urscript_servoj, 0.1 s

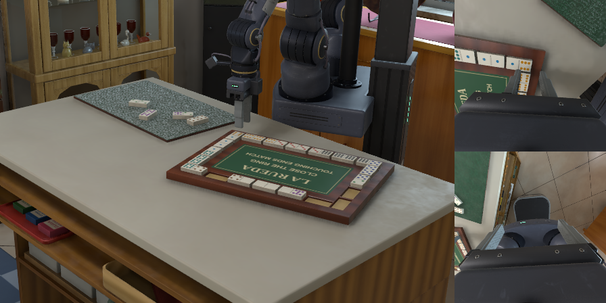R joints -52 16 -2 90 -12 89 52, 309 3 316, 0 0 -100, 0 -100 0, 110. L joints 81 -2 9 126 -10 38 -68, 137 479 63, -1 0 -100, -5 -100 0, 37. Torso joints 482. Base. Camera -447 2178 713, 32 -87 -38, -93 -35 3
servoj([-0.9128, 0.2779, -0.0339, 1.5785, -0.2111, 1.5610, 0.9106]) # right
rq_move(0) # right
servoj([1.4074, -0.0373, 0.1532, 2.1969, -0.1750, 0.6564, -1.1813]) # left
rq_move(170) # left
set_torso([0.482])
set_base([0.000, 0.000, 0.0000])

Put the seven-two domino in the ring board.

servoj([1.3079, -0.0217, 0.2615, 2.2055, -0.2695, 0.6707, -0.8030]) # left
